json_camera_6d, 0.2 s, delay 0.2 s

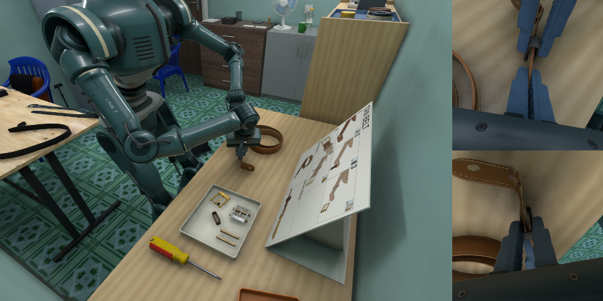R 54 7 837, -2 52 86, -100 3 -5, 13. L 52 -11 878, 5 98 -18, -100 4 -4, 3. Base. Camera 568, -1 -78 -63
{"right": {"position": [0.054, 0.007, 0.837], "rotation": [0.052, 0.856, -0.515, -0.998, 0.032, -0.048], "gripper": 0.013}, "left": {"position": [0.052, -0.011, 0.878], "rotation": [0.034, -0.177, -0.984, -0.998, 0.042, -0.042], "gripper": 0.003}, "base": [0.000, 0.000, 0.000]}

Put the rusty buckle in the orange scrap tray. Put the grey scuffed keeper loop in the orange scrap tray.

{"right": {"position": [0.056, 0.023, 0.816], "rotation": [0.082, 0.855, -0.513, -0.996, 0.052, -0.073], "gripper": 0.000}, "left": {"position": [0.051, -0.011, 0.878], "rotation": [0.034, -0.175, -0.984, -0.998, 0.042, -0.042], "gripper": 0.000}, "base": [0.000, 0.000, 0.000]}
